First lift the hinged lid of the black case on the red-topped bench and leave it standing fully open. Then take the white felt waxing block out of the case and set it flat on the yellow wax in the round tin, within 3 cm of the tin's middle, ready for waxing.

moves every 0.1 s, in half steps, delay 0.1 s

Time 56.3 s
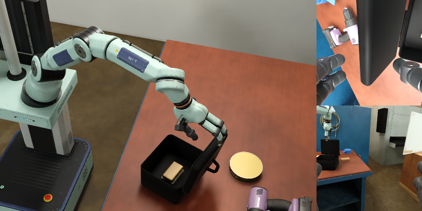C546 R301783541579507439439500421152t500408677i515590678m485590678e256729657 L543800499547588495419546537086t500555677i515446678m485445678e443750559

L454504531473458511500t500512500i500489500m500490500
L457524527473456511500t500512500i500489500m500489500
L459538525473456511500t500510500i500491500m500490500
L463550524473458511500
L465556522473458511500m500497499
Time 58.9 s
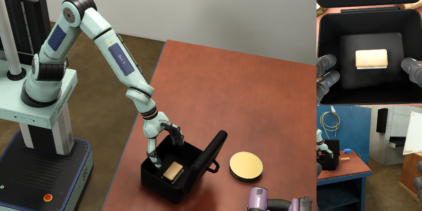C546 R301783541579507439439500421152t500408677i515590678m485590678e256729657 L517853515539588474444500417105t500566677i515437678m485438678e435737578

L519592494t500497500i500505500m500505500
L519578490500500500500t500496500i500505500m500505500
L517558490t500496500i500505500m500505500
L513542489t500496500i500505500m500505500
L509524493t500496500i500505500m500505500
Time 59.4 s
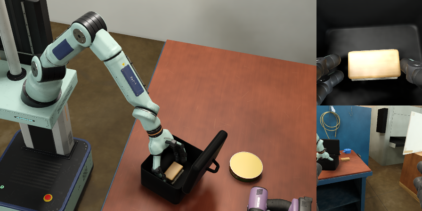C546 R301783541579507439439500421152t500408677i515590678m485590678e256729657 L521872513539588474444500417093t500561677i515444678m485445678e444746567

Lt500502500i500505500m500505500
L500504498i500505501m500506501
Li500505500
Li500505500
Li500505500m500505500
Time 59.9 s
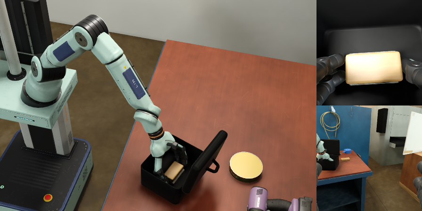C546 R301783541579507439439500421152t500408677i515590678m485590678e256729657 L522872513539588475445501417089t500563677i515452678m485449678e444747566

Li500505500
Li500505500m500505500
Li500505500m500505500
L496504498i500505500
Li500500499
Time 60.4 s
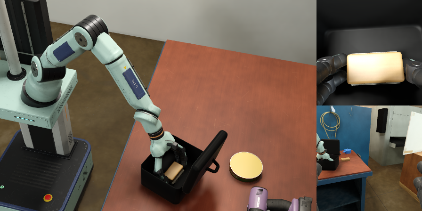C546 R301783541579507439439500421152t500408677i515590678m485590678e256729657 L523872513539588474444501417086t500563677i515458678m485451678e444747566

Li500499500m500505501
hold
Lm500505500
L496492500
L494472499m500505500
L494438501m500505500
L491408505m500505500
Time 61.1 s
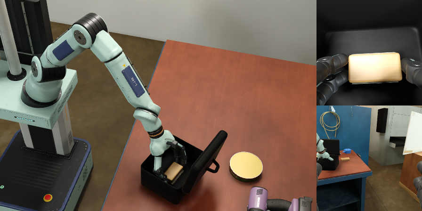C546 R301783541579507439439500421152t500408677i515590678m485590678e256729657 L522866512539588474444500417084t500563677i515456678m485456678e442744569

L493392509m500505500
L495390511m500505500
L497408512m500505500
L498432514m500505500
L501462510m500505500
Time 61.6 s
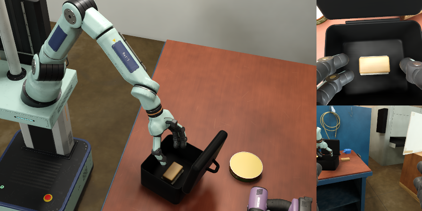C546 R301783541579507439439500421152t500408677i515590678m485590678e256729657 L520841515539588473444500417081t500563677i515456678m485463678e434735583

L502484504m500505500
L500498500m500505500
Lm500505500
Lm500505500
Lm500505500
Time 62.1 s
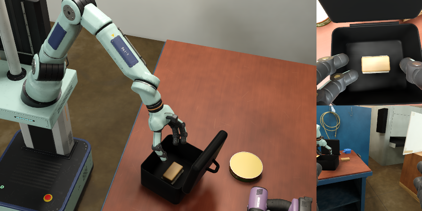C546 R301783541579507439439500421152t500408677i515590678m485590678e256729657 L520839516539588474444500417077t500563677i515456678m485471678e434734584

Lm500505500
Lm500505500
Lm500505500
Lm500505500
Lm500505500
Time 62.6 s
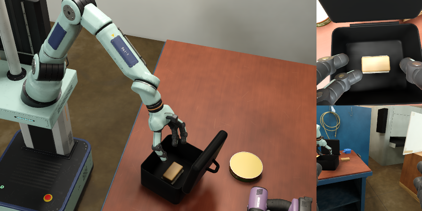C546 R301783541579507439439500421152t500408677i515590678m485590678e256729657 L520839516539588474444500417073t500563677i515456678m485478678e434734584

Lm500505500
Lm500505500
Lm500505500
Lm500505500
Lm500505500
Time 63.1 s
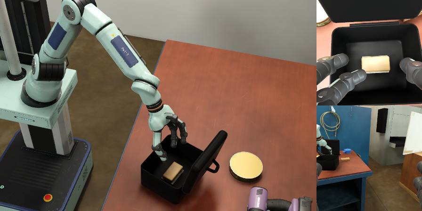C546 R301783541579507439439500421152t500408677i515590678m485590678e256729657 L520839516539588474444500417070t500563677i515456678m485486678e434734584

Lm500505500
Lm500505500
Lm500505500
Lt500491500i500504500m500503499
Lt500496500i500501500m500501500
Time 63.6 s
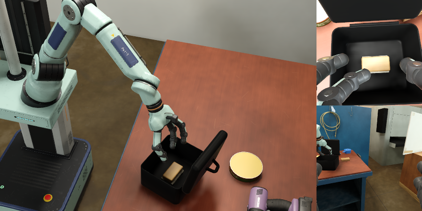C546 R301783541579507439439500421152t500408677i515590678m485590678e256729657 L520839516539588474444500417064t500561677i515457678m485492678e434734584

Lt500495500i500504500m500501500
Lt500495500i500505500
Li500505500
Lt500495500i500505500
Lt500495500i500506500
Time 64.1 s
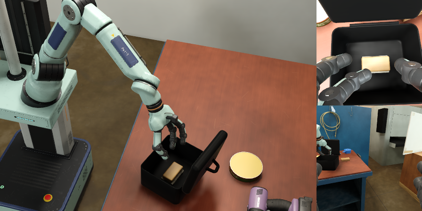C546 R301783541579507439439500421152t500408677i515590678m485590678e256729657 L520839516539588474444500417052t500553677i515463678m485493678e434734584

Lt500495500i500506500
Lt500495500i500506500
Lt500495500i500506500
Lt500495500i500506500
Lt500495500i500506500
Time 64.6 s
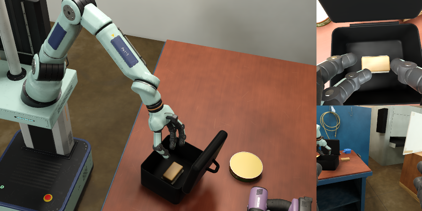C546 R301783541579507439439500421152t500408677i515590678m485590678e256729657 L520839516539588474444500417040t500545677i515472678m485493678e434734584

Lt500495500i500506500
Lt500495500i500506500
Lt500495500i500506500
Lt500495500i500506500
Lt500494500i500506500
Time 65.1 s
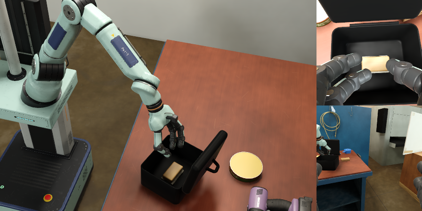C546 R301783541579507439439500421152t500408677i515590678m485590678e256729657 L520839516539588474444500417028t500538677i515481678m485493678e434734584

Lt500494500i500506500
Lt500494500i500506500
Lt500494500i500506500
Lt500494500i500506500
Lt500494500i500506500
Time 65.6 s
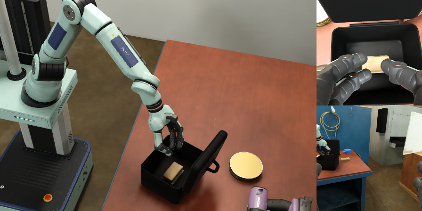C546 R301783541579507439439500421152t500408677i515590678m485590678e256729657 L520839516539588474444500417015t500529677i515490679m485493678e434734584

Lt500494499
Lt500494499
Lt500495500
Lt500496500
Lt500496500
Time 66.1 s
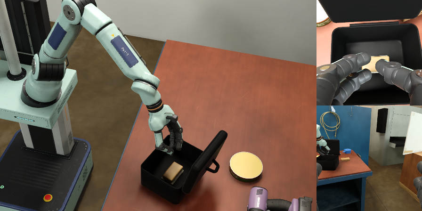C546 R301783541579507439439500421152t500408677i515590678m485590678e256729657 L520839516539588474444500417004t500520676i515494679m485493678e434734584

Lt500494500i500493499m500494500
L500502500t500499500i500489499m500490500
L500504500t500504500i500487500m500487500
L500506498t500509500i500487500m500487500
L500508498t500511500i500488500m500488500
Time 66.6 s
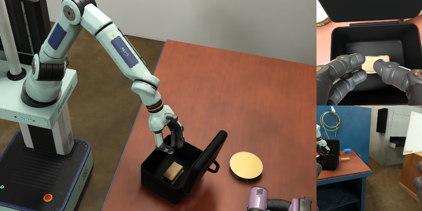C546 R301783541579507439439500421152t500408677i515590678m485590678e256729657 L520840516539588474444500417018t500521676i515481678m485481678e434734583

L500512498t500511500i500488500m500488500
L502516498t500511500i500488500m500488500
L502520498t500511500i500488500m500488500
L500522496t500511500i500489500m500489500
L500526496t500511500i500489500m500489500
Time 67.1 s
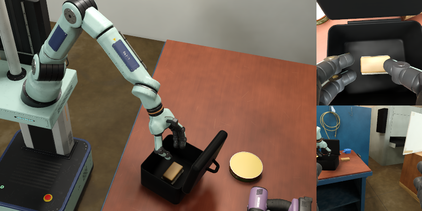C546 R301783541579507439439500421152t500408677i515590678m485590678e256729657 L521845515539588474444500417053t500539676i515463678m485463678e435736580

L500530496t500511500i500489500m500489500
L502532496t500512500i500488500m500488500
L503536494t500512500i500488500m500488500
L503538494t500511500i500488500m500488500
L501542494t500509500i500490500m500490500
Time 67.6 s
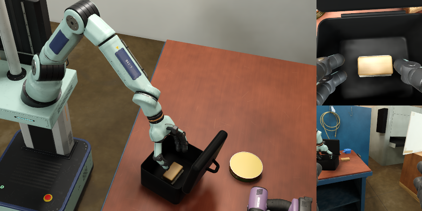C546 R301783541579507439439500421152t500408677i515590678m485590678e256729657 L521854514539588474444500417088t500556677i515446678m485445678e437739574

L503544494i500494500m500494500
L503544492
L503544494
L500546496
L500542496
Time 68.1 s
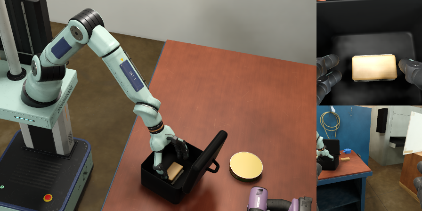C546 R301783541579507439439500421152t500408677i515590678m485590678e256729657 L522866512539588474444500417099t500562677i515440678m485440678e442744568

L500538498
L500528500
L500518502
L500508500
hold
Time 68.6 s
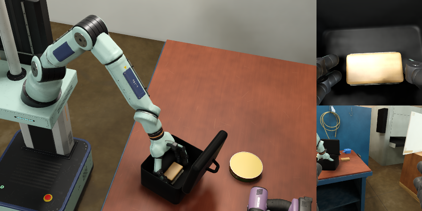C546 R301783541579507439439500421152t500408677i515590678m485590678e256729657 L522872512539588474444500417099t500562677i515440678m485440678e444747565

hold
Lt500497500i500501500m500501500
Lt500494500i500504500m500505500
Lt500494500i500505500
Li500505500m500506500
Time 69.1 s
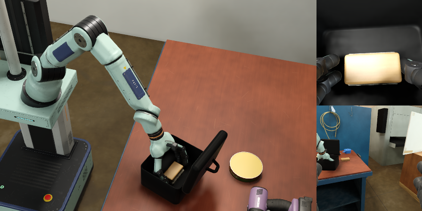C546 R301783541579507439439500421152t500408677i515590678m485590678e256729657 L522873512539588474444500417092t500557677i515443678m485441678e444747565

Lt500499500i500505500
Lt500499500i500505500m500506500
Lt500498500i500505500m500506501
Lt500496500i500505500m500506501
Lt500495500i500505500m500506501
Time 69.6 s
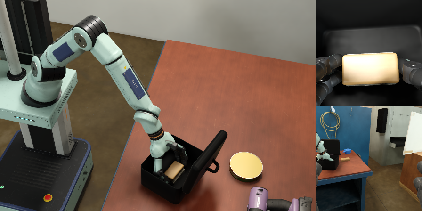C546 R301783541579507439439500421152t500408677i515590678m485590678e256729657 L522872512539588474444501417085t500555677i515449678m485445678e444747565

Lt500501500i500501500
Lt500501500m500505500
Lm500505500
hold
Lm500505500
Lm500505500
Lm500505500
Lm500505500
Lm500505500
Lm500505500
hold
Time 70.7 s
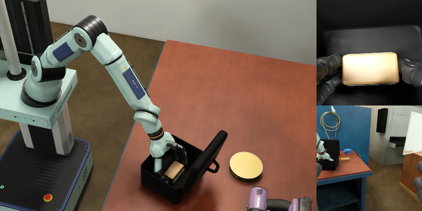C546 R301783541579507439439500421152t500408677i515590678m485590678e256729657 L522872512539588474444501417083t500555677i515450678m485449678e444747565

Lt500499500m500501500
Lt500493500i500505500m500505500
Lt500487499i500510499m500509500
Lt500484499i500512499m500513500
Li500512499m500513499
Lt500485498i500514498m500515498
Lt500485498i500515498m500515498
Lt500485498m500515499
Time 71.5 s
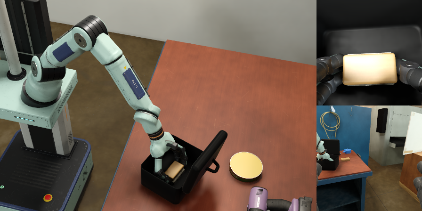C546 R301783541579507439439500421152t500408677i515590678m485590678e256729657 L522873512539588474444501417074t500550676i515454678m485453677e444747565

hold
hold
L496492500
L496478500
L498456502e489478527
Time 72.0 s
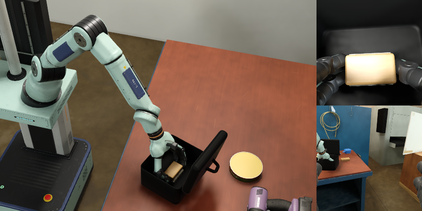C546 R301783541579507439439500421152t500408677i515590678m485590678e256729657 L522871512539588474444500417070t500549676i515456678m485456678e443746566

L496436504
L495418505
L493406505
L493408507
L497418512
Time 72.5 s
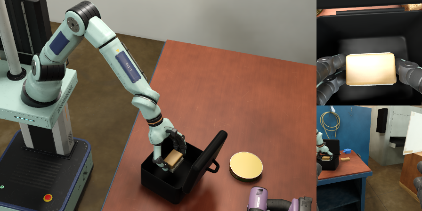C546 R301783541579507439439500421152t500408677i515590678m485590678e256729657 L520849513539588473444500417070t500549676i515457678m485456678e436737577

L499438512
L499456508
L500476504
hold
hold
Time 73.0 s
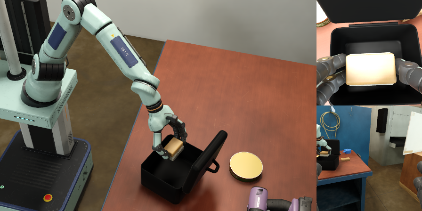C546 R301783541579507439439500421152t500408677i515590678m485590678e256729657 L520839515539588474444500417070t500549676i515457678m485456678e434734584

L509494511
L520486522500502500500
L536478538
L548472552500502500500
L565470566
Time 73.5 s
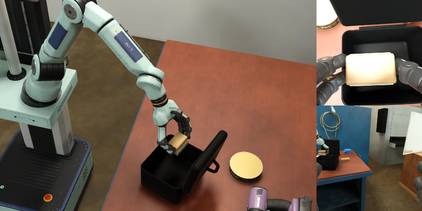C546 R301783541579507439439500421152t500408677i515590678m485590678e256729657 L527835523539588473443500418070t500549676i515457678m485456678e434734586

L578472574500502500500
L588484575500504500500
L593498567
L598516556500504498500
L602532542
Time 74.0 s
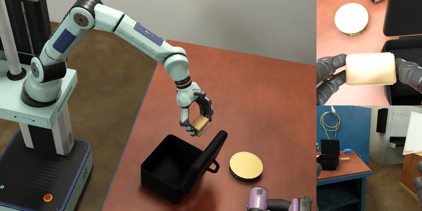C546 R301783541579507439439500421152t500408677i515590678m485590678e256729657 L551832541538588472441500419070t500549676i515457678m485456678e444740581

L604546524500502498500
L604552506500502498500
L597550493
L588544484
L579534479
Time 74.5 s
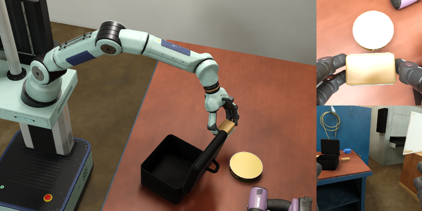C546 R301783541579507439439500421152t500408677i515590678m485590678e256729657 L577845543537589472440500420070t500549676i515457678m485456678e465763572

L569526478
L561520477
L548514481t500486498i500509499m500510498
L532508488
L515502494498502498500
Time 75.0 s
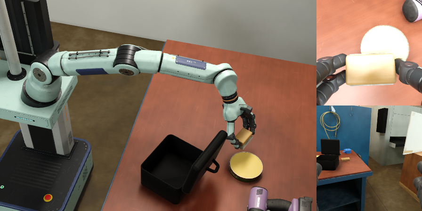C546 R301783541579508439439500421152t500408677i515590678m485590678e256729657 L592850538537589472440500420069t500549676i515457678m485456678e478785572

L504498496
hold
hold
L501510488
L503524474
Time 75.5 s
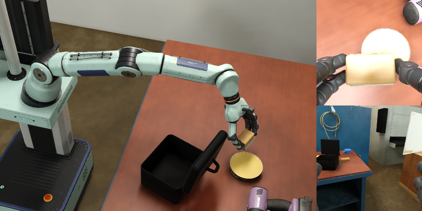C546 R301783541579507439439500421152t500408677i515590678m485590678e256729657 L593851537538588471439500421069t500548676i515456678m485456677e479786572

L505542456
L506552446
L506552448
L507544461
L505534478
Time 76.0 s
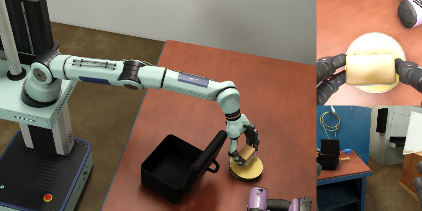C546 R301783541579507439439500421152t500408677i515590678m485590678e256729657 L594863525537588472439500421069t500548676i515456678m485456677e482801568

L503524494
L500510500
L498504500
hold
hold
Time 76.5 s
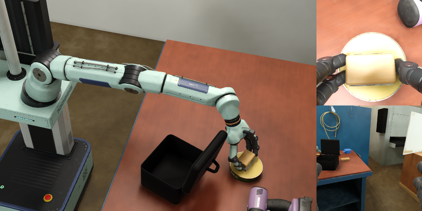C546 R301783541579507439439500421152t500408677i515590678m485590678e256729657 L594866524538588472439501421069t500548676i515457678m485456677e482802568

Lt500493500i500505500m500505500
L500506500t500500501i500501500m500500501
Lt500501500i500499500m500499500
hold
Lt500500499i500499500m500499500
Li500499500m500498500
Lt500503500i500495500m500494501
L500502502t500506500i500489500m500488501
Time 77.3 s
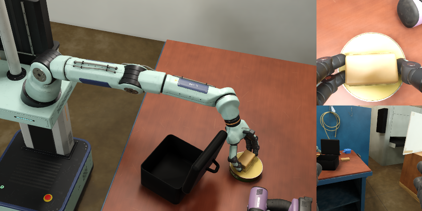C546 R301783541579507439439500421152t500408677i515590678m485590678e256729657 L594866524538588472439501421076t500553676i515454678m485454677e482803567

L499492506t500510500i500486500m500483501
L499476510t500511500i500487500m500479500
L496452516t500510500i500489500
L493434521t500510500i500490500m500491500
L493418525i500492500
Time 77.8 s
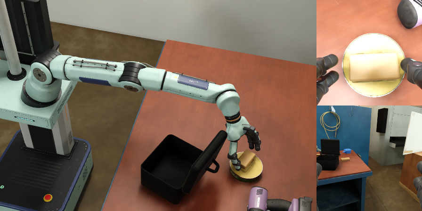C546 R301783541579507439439500421152t500408677i515590678m485590678e256729657 L594859527538588471439500421110t500567676i515436678m485432678e481796569

L492408531
L493410529t500501500
L491422525
L494444519
L497460512
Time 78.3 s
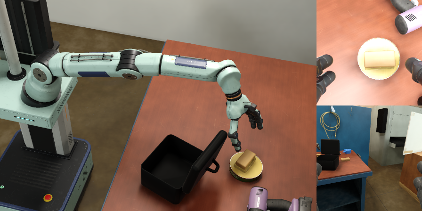C546 R301783541579507439439500421152t500408677i515590678m485590678e256729657 L592837534538588471439500421120t500572676i515430678m485429678e479787573

L497482508
hold
hold
L500500498
hold
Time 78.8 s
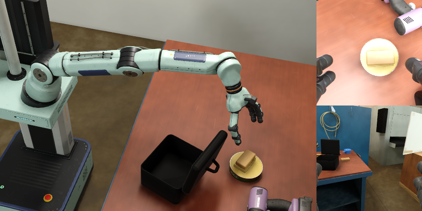C546 R301783541579507439439500421152t500408677i515590678m485590678e256729657 L592833535538588471439500421120t500572676i515430678m485429678e480787574

hold
hold
hold
hold
hold
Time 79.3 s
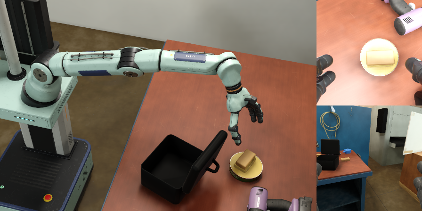C546 R301783541579507439439500421152t500408677i515590678m485590678e256729657 L592833535538588471439500421120t500572676i515430678m485429678e480787574

hold
hold
hold
hold
hold
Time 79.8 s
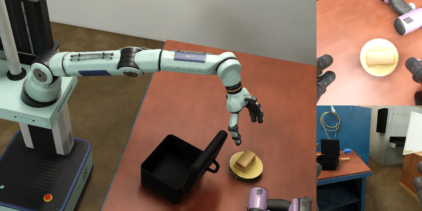C546 R301783541579507439439500421152t500408677i515590678m485590678e256729657 L592833535538588471439500421120t500572676i515430678m485429678e480787574

done
